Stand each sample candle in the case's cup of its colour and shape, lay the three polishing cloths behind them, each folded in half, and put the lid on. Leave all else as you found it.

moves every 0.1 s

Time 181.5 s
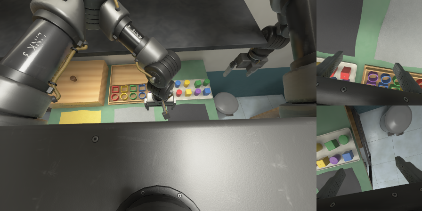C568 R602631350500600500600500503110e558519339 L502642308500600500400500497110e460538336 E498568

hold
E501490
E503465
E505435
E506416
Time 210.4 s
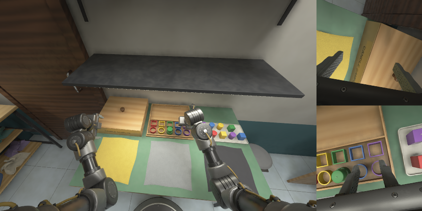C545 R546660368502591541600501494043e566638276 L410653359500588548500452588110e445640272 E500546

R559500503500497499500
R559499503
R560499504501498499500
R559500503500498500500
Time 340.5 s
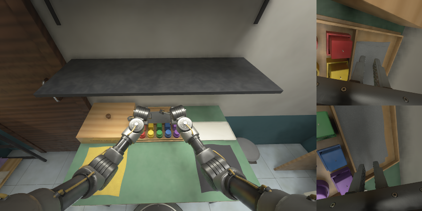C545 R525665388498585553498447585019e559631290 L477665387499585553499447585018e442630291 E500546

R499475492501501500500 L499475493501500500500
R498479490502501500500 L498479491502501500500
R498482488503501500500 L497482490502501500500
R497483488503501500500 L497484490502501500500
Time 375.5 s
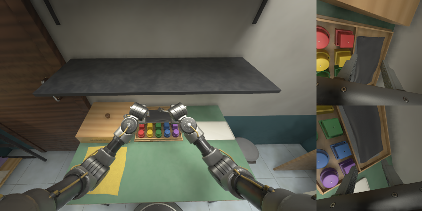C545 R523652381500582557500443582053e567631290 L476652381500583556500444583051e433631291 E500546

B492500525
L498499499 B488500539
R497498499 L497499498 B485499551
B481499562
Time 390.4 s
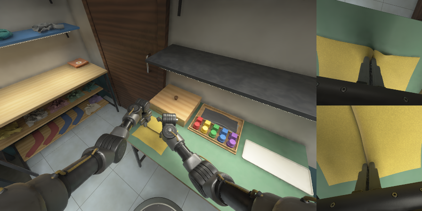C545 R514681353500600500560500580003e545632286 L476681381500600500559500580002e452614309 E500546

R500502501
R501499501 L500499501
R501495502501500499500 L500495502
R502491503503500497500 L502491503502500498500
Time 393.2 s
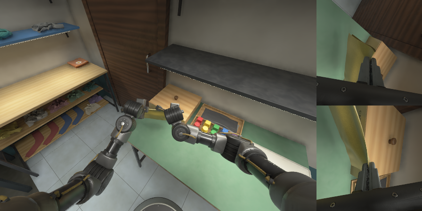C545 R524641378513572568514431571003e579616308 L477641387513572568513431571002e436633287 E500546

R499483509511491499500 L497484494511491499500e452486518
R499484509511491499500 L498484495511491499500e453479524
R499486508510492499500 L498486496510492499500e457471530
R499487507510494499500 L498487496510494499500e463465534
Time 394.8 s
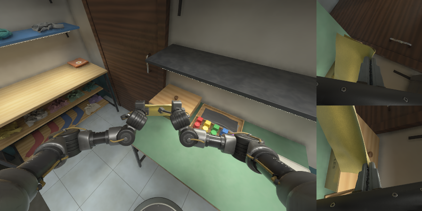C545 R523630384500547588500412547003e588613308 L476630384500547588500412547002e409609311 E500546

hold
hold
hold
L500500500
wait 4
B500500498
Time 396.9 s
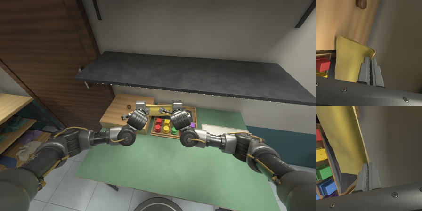C546 R524630384500547588501412547003e588612308 L476630384500547588500412547002e409608311 E500546

R499499499 B518499442
B515500453
R499499499 L499500499 B511500464
R498499499 B507500477
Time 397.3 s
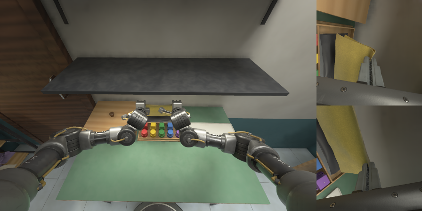C545 R524630384500547588501412547003e588612308 L476630384500547588500412547002e409608311 E500546

L497499498
R497498499 L497499498
hold
R500499500
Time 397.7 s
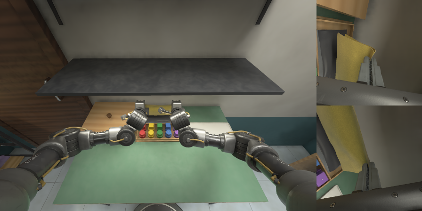C545 R523629384500547588500412547003e588612309 L476630384500547588500412547002e409608311 E500546

hold
R501501501
R500500500
hold
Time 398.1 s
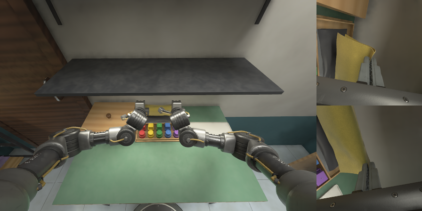C545 R523630384500547588500412547003e588612309 L476630384500547588500412547002e408608311 E500546

R500499500500499500500
R500500500
hold
R500500500
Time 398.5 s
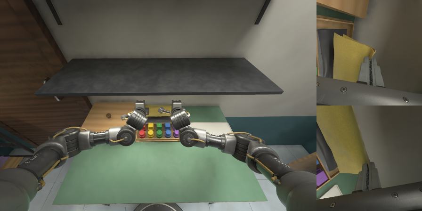C545 R523630384500547588500412547003e588613308 L476630384500547588500412547002e409608311 E500546

hold
hold
hold
hold
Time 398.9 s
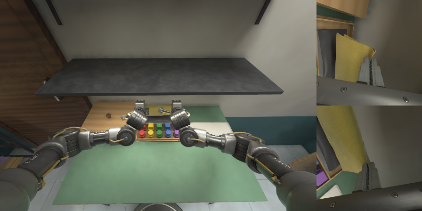C545 R523629384500547588500412547003e588613308 L476630384500547588500412547002e409608311 E500546

hold
hold
hold
hold
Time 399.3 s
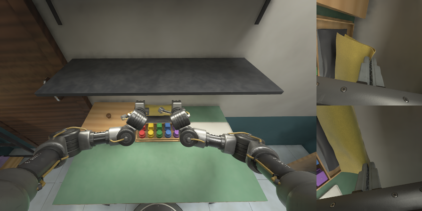C545 R523629384500547588500412547003e588613308 L476630384500547588500412547002e409608311 E500546

hold
hold
hold
hold
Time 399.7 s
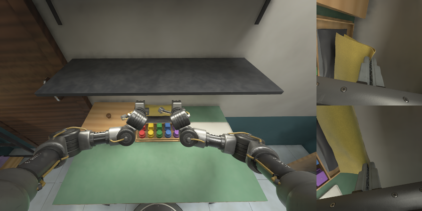C545 R523629384500547588500412547003e588613308 L476630384500547588500412547002e409608311 E500546

hold
hold
hold
hold
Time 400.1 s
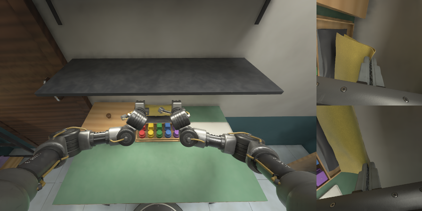C545 R523629384500547588500412547003e588613308 L476630384500547588500412547002e409608311 E500546

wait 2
R500500505 L500500505
R501501511 L500501511
R501502519499500500500 L501502519499500500500
R501503525498500500500 L501503525
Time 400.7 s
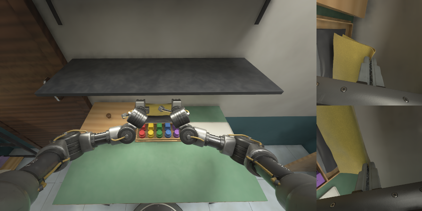C545 R524630388500547588500412547003e587616305 L476630388500548588500412548002e410612308 E500546

R501504531 L501504531498499500500
R502505536498500500500 L500505536498499500500
R502505540498499500500 L501505539498500500500
R502505541498499500500 L501505540498500500500
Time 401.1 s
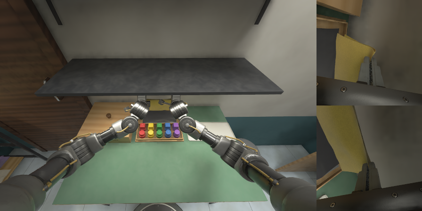C545 R524632401500550587500413550003e579620303 L476632400499550587500413550002e419618305 E500546

R501505539498499500500 L501505538498500500500
R501504537498500500500 L501504537498500500500
R501503533498500500500 L501503533498500500500
R500502529498500501500 L501502529498500500500
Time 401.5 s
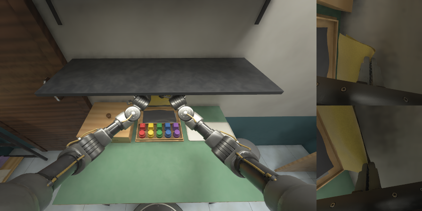C545 R525634414500553585499415553003e571618307 L477634414499553585500415553002e428616309 E500546

R500501523 L500501522
R501501517 L500501517
R500500511 L500500511500500500500
R500501507 L500501507
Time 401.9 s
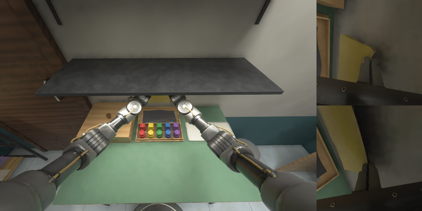C545 R525635422499554584500416554003e567615310 L477635421499554584500416554002e433613312 E500546

R500508503499500500500 L500508503499500500500
R501516501 L500516501
R501523500498500500500 L500523500498500500500
R500525500497500500500 L500525499497500500500
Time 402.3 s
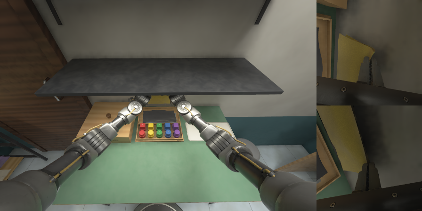C545 R525639423499555584500416555003e565615310 L477640422499555584500416555002e434613312 E500546

R500523499497500500500 L500523499497500500500
R500521497497500500500 L500521497497500500500
R500517495497500499500 L500517495497500500500
R500513493497500500500 L500513493497500500500
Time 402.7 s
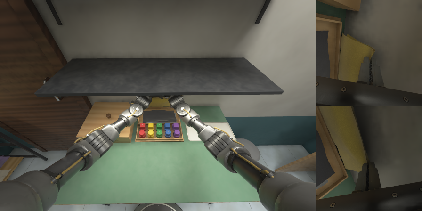C545 R525648422499558581500419558003e564615309 L477648421499558581499419558002e436614311 E500546

R500509490496500500500 L500509490496500500500
R501509487495500500500 L500508487495500500500
R501508484495500500500 L500508484495500500500
R501509482494500500500 L499509482494500500500
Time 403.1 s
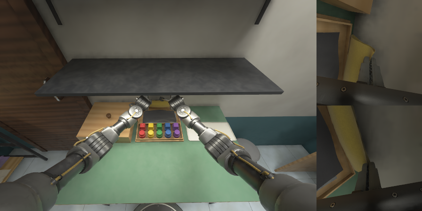C545 R525651418499562578499422562003e565617307 L477651417499563578499422563002e435616309 E500546

R500509480494500500500 L500509481494500500500
R500509480494500500500 L500508480494500500500
R500509479494500500500 L500510479494499500500
R501510479494500500500 L500509479494500500500
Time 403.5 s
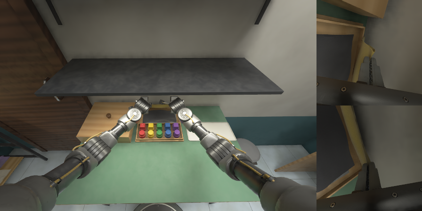C545 R525654411499568574499426568003e566621304 L477654410499568574499426568002e434620305 E500546

R501510479493500499500 L501511478493500500500
R501512479492500499500 L500511479492500500500
R500512480492500500500 L500513479492500500500
R500514480492500500500 L500514481492500500500
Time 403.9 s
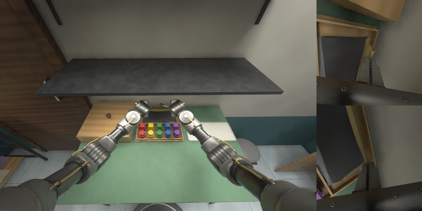C545 R525659402499575566499434575003e566624300 L477659401499575566499434575002e433623301 E500546

R501515482493500500500 L500515482493500500500
R500515483493500500500 L500515484493500500500
R500516485494500500500 L500515485494500500500
R500514487494500500500 L500515487494500500500
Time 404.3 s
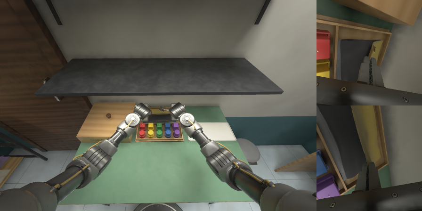C545 R525664396499580560499440580003e565627297 L477664395500580559499441580002e434626298 E500546

R500515488495500499500 L500515488495500500500
R500513490496501500500e494505494 L500513490496500500500
R500512492497500500500 L500512491497499501500
R501510493498500500500 L500510493498499500500
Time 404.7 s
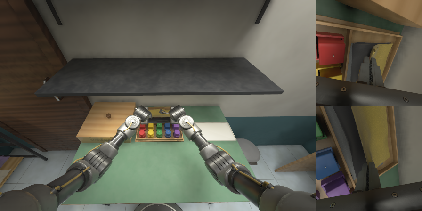C545 R525669392499584555499445584003e564629294 L477670391500584555499445584002e435628296 E500546

R500507494 L500507494
R500504495 L500504495499500500500
hold
hold
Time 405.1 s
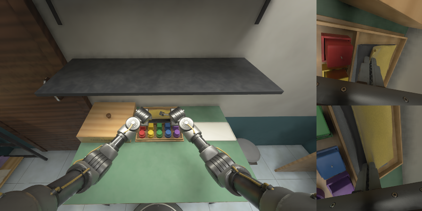C545 R525671390499584554499446584003e564630293 L477671390499584554499446584002e435628295 E500546

hold
hold
hold
R500499500
L499499500
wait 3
